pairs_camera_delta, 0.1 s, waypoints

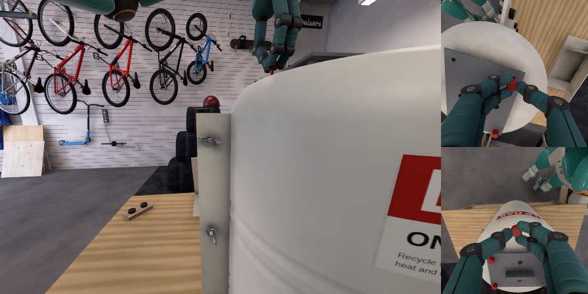R 214 -149 28, -1 98 21, -99 2 -12, 4, tips 0 -11 145, 12 12 146, -12 8 146. L 94 -156 269, 6 99 15, -31 -13 94, 4, tips 0 10 144, 12 -11 146, -12 -10 146. Base. Head 40 12. Camera 1063, 0 -98 -21

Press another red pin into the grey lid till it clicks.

R: position x=+0 y=-1 z=+0 grip=-4 thumb thumb_x=+0 thumb_y=+21 thumb_z=-11 index index_x=+0 index_y=-21 index_z=-10 middle middle_x=+0 middle_y=-10 middle_z=-4 | L: position x=+0 y=+4 z=+1 rotation rx=-0.5 ry=+0.3 rz=-1.3 grip=-4 thumb thumb_x=+0 thumb_y=-28 thumb_z=-18 index index_x=+0 index_y=+24 index_z=-12 middle middle_x=+0 middle_y=+23 middle_z=-12 | base forward=+0 left=+0 turn_left=+0.0 | head pan=-0.1 tilt=+0.2
